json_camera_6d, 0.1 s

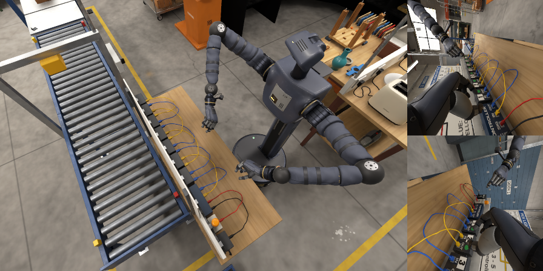R 10 -42 1167, -51 72 48, 55 70 -46, 14, tips 15 26 124, 15 67 126, 6 43 74, -10 40 66, -21 39 59. L 180 196 1027, -64 56 52, 39 83 -40, 14, tips 15 -26 125, 15 -67 126, 6 -44 74, -10 -40 66, -21 -40 59. Base. Camera 1227, -2 -49 -87
{"right": {"position": [0.010, -0.042, 1.167], "rotation": [0.662, -0.032, 0.749, 0.552, 0.697, -0.458], "gripper": 0.014, "thumb": [0.015, 0.026, 0.124], "index": [0.015, 0.067, 0.126], "middle": [0.006, 0.043, 0.074], "ring": [-0.010, 0.040, 0.066], "little": [-0.021, 0.039, 0.059]}, "left": {"position": [0.180, 0.196, 1.027], "rotation": [0.656, 0.055, 0.753, 0.394, 0.826, -0.404], "gripper": 0.014, "thumb": [0.015, -0.026, 0.125], "index": [0.015, -0.067, 0.126], "middle": [0.006, -0.044, 0.074], "ring": [-0.010, -0.040, 0.066], "little": [-0.021, -0.040, 0.059]}, "base": [0.000, 0.000, 0.000]}

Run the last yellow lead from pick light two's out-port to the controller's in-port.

{"done": true}
